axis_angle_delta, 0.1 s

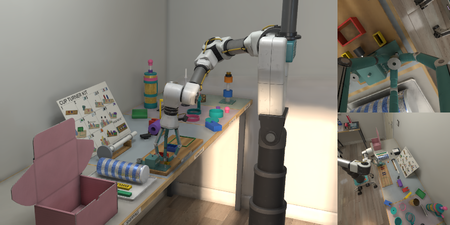R 454 -103 66, 12 -1 -99, -40 91 -6, 20, tips 0 -15 199, 15 9 199, -14 9 199. Base. Camera -169 1740 869, 30 -91 -30, -95 -32 0

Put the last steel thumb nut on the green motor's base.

position: -0.1 0.1 -0.8; rotation: 0.44 0.11 0.89 0.9; gripper: 0.5; thumb: 0.0 1.1 -0.3; index: -1.4 -0.9 -0.5; middle: 1.4 -0.8 -0.5
base: 0.0 0.0 0.0
